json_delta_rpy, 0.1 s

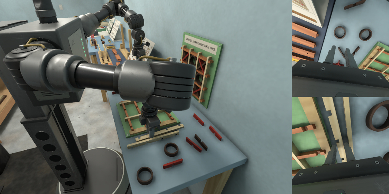R 416 -207 24, 0 0 -100, 20 -98 0, 26. L 441 329 152, 0 0 -100, 34 -94 0, 30. Base. Camera 335 -702 563, 11 83 -55, 99 -16 -3

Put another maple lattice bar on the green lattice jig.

{"right": {"position": {"x": -0.4, "y": -0.2, "z": -2.6}}}
